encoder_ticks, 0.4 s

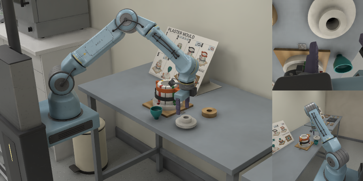R joints 27 47 -32 89 13 61 -11, 452 -415 930, 0 0 -100, -96 -26 0, 68. Torso joints 534. Base. Camera -694 -1514 1714, 56 72 -41, 78 -63 -4
2359,2588,1689,3062,2197,2740,1926,68,534,0,0,2048

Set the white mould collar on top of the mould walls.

2378,2638,1690,3030,2229,2727,1912,68,533,0,0,2048
